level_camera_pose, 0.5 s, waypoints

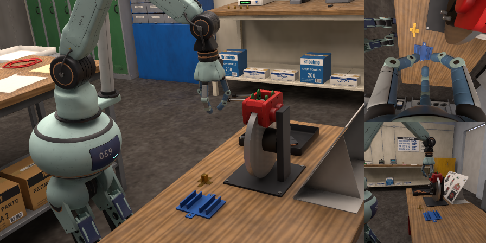R 50 458 1290, 1 100 1, 57 0 -82, 26, tips 0 -21 147, 19 11 147, -18 11 147. Base. Camera 749, -3 36 93, 100 10 0
R513615573501600501557500418026t500500500i500500500m500500500 B500500500

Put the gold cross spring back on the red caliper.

R502660581501600500545499411026
